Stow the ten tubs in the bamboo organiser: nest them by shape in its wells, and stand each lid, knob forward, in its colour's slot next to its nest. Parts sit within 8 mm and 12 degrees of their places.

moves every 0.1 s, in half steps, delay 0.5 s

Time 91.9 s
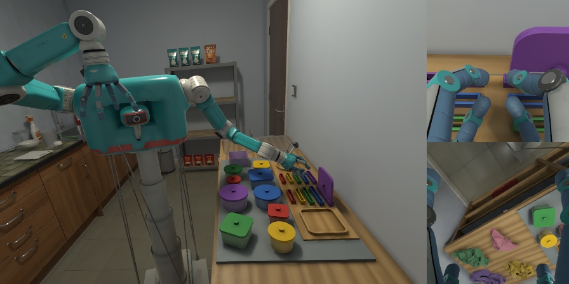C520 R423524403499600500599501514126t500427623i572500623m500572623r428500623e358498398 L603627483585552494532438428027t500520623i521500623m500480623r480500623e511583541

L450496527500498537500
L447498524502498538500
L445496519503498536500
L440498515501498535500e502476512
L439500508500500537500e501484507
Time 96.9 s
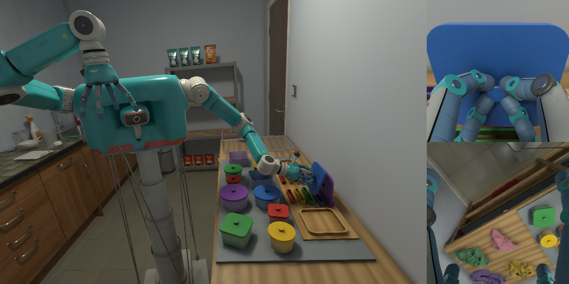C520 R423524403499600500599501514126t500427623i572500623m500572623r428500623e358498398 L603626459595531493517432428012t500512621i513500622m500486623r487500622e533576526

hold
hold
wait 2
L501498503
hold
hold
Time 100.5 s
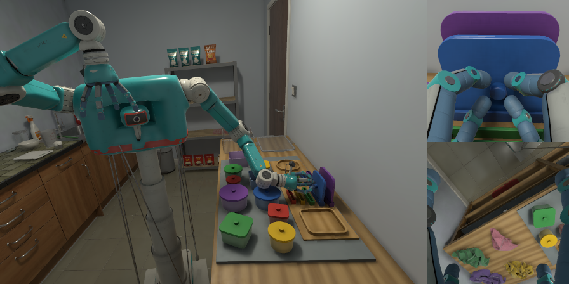C520 R423524403499600500599501514126t500427623i572500623m500572623r428500623e358498398 L601633460598517496510430430027t500520622i520500622m500479622r481500622e528584519

L468480554478472511500i517500499r482500499
L468480554478472511500r491500499
L466480553478474511500t500503500m500497500
L466478553479474509500t500501500
L465478555477472508500
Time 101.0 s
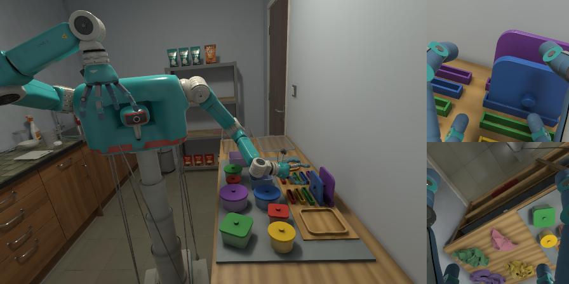C520 R423524403499600500599501514126t500427623i572500623m500572623r428500623e358498398 L593625473596526513529420447107t500561623i560500624m500440624r440500624e523583530

L465482555477472510500
L468482554478472511500
L468484554478472511500
L466492553478474511500
L465498555478474511500
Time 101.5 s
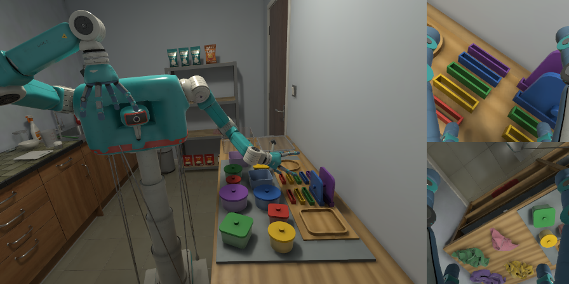C520 R423524403499600500599501514126t500427623i572500623m500572623r428500623e358498398 L584620488587540529548416475126t500573623i573500623m500427623r427500623e514583539

L467500556478472511500
L467500556477472510500
L468502554479474509500e448498516
L468504554478474511500
L466504553478474511500
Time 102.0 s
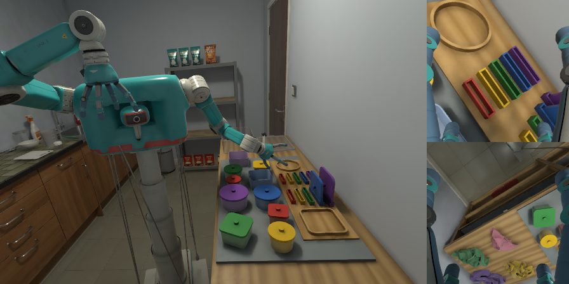C520 R423524403499600500599501514126t500427623i572500623m500572623r428500623e358498398 L574618504572557539559420507126t500573623i573500623m500427623r427500623e503582547

L467506556478472511500
L467506556477472510500
L467506556478474511500
L465506555478474511500
L468508554478472511500
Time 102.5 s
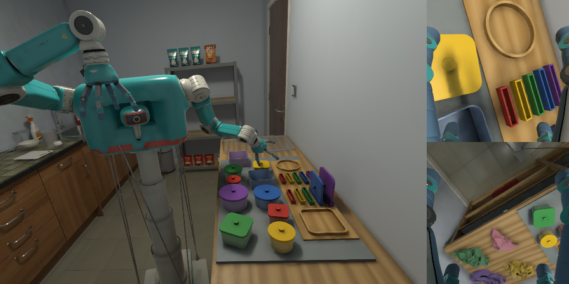C520 R423524403499600500599501514126t500427623i572500623m500572623r428500623e358498398 L565619519555572542561431539126t500573623i573500623m500427623r427500623e490581552

L467508556477472510500
L467508556477474510500e457488504
L466508557478474511500e457502489
L465508555478474511500e461506484
L465510555478474511500e470496494
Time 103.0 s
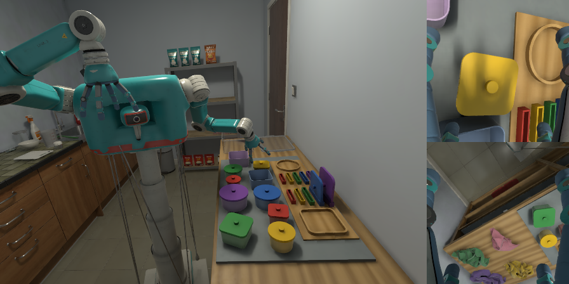C520 R423524404499600500599501514126t500427623i572500623m500572623r428500623e358498398 L555622534536586537554449567126t500573623i573500623m500427623r427500623e477577557

L467510556478472511500e477488504
L466510557478472511500e481490503
L467510556478474511500e484504491
L465510555477474510500e489506491
L469512550478476511500e494498500
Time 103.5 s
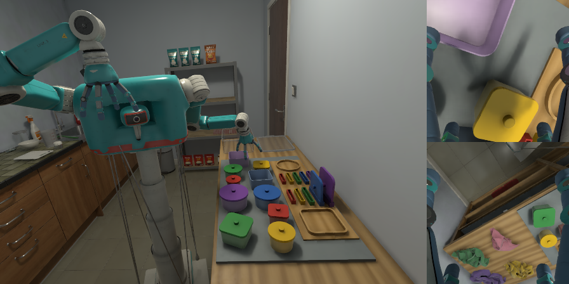C520 R423524403499600500599501514126t500427623i572500623m500572623r428500623e358498398 L545625549519595524538471588126t500573623i573500623m500427623r427500623e466575556

L473514545484480509500
L481510531489486506500
L492504514
hold
L501498498500500500500
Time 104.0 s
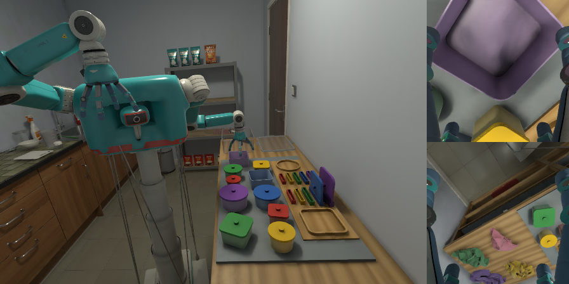C520 R423524403499600500599501514126t500427623i572500623m500572623r428500623e358498398 L536629564505600505516494599126t500573623i573500623m500427623r427500623e461574556

hold
hold
hold
hold
L500500500
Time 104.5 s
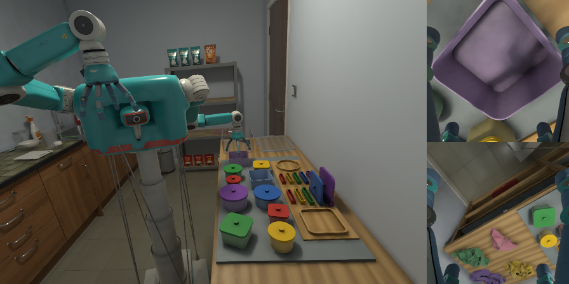C520 R423524404499600500599501514126t500427623i572500623m500572623r428500623e358498398 L533631569501600499508501600126t500573623i573500623m500427623r427500623e461573557

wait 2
L500498500
hold
L500502500
L499516504502500501500
L499530508
L500536506503500499500
L499536502t500496500i495500500m500504500r505500500
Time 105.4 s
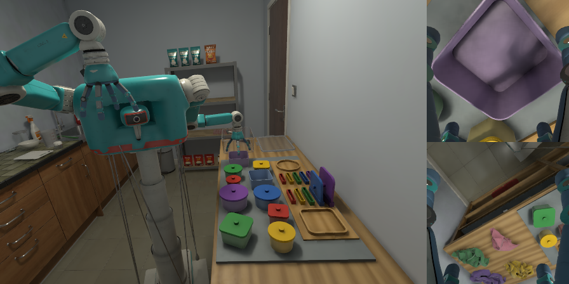C520 R423524404499600500599501514126t500427623i572500623m500572623r428500623e358498398 L533631569501600498508501600126t500573623i573500623m500427623r427500623e461573557

L498522499500500500500t500489500i494500500m500511500r511500500
L500508500i495500500r507500500
Lt500500501i497500501m500502501r503500501
Lt500496503i488500504m500510504r510500504
L500492500t500490504i480500505m500518506r519500506
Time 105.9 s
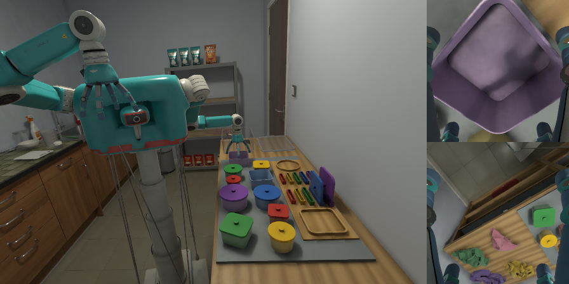C520 R423524404499600500599501514126t500427623i572500623m500572623r428500623e358498398 L533637570501600500508500600126t500573623i573500623m500427623r427500623e461575556

L503482499t500487503i478500504m500521505r521500505
L516458493500504500500i480500504
L535436484500508500500e522490515
L552428473500512500500e542492519
L569432463500518500500
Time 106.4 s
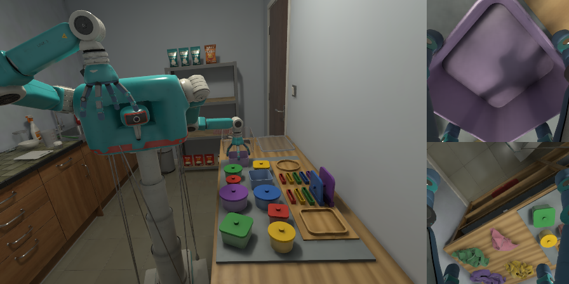C520 R423524404499600500599501514126t500427623i572500623m500572623r428500623e358498398 L532640570501600500508500600125t500569623i569500623m500431623r431500623e462575555

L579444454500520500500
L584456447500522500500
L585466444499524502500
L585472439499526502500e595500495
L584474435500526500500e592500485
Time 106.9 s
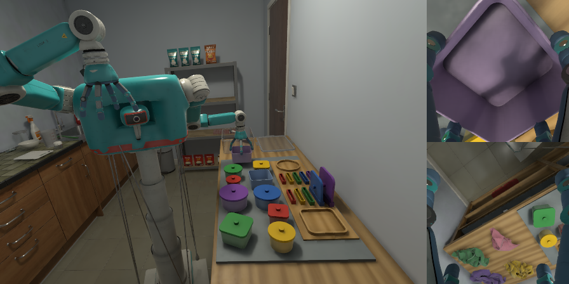C520 R423524404499600500599501514126t500427623i572500623m500572623r428500623e358498398 L539628566501600500513500599122t500568624i567500624m500432624r432500624e466573558

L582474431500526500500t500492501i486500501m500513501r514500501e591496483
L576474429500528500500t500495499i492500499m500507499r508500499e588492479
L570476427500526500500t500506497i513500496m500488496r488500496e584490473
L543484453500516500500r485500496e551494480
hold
